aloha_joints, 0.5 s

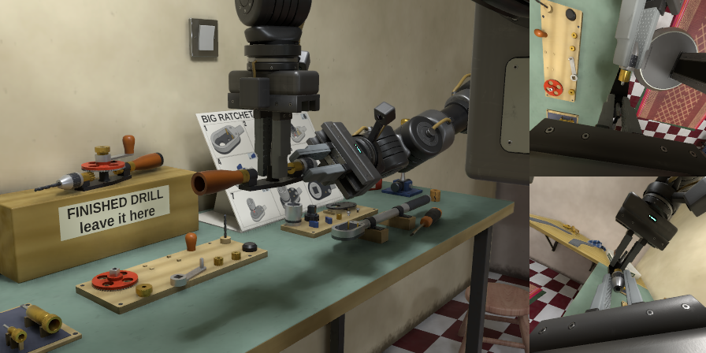R joints 62 39 -100 116 10 15 -168, 422 23 893, -1 100 5, 70 -3 71, 22. L joints 121 11 -117 124 -57 14 -69, 421 94 900, -1 0 -100, -100 -1 1, 13. Torso joints 634. Camera -28 627 1033, 64 -74 -20, -76 -65 0
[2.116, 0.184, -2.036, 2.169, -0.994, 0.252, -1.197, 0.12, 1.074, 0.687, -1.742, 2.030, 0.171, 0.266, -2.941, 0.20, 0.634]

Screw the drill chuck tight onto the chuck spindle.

[2.118, 0.186, -2.033, 2.171, -0.992, 0.254, -1.196, 0.06, 1.046, 0.688, -1.705, 2.026, 0.144, 0.274, -2.655, 0.12, 0.634]
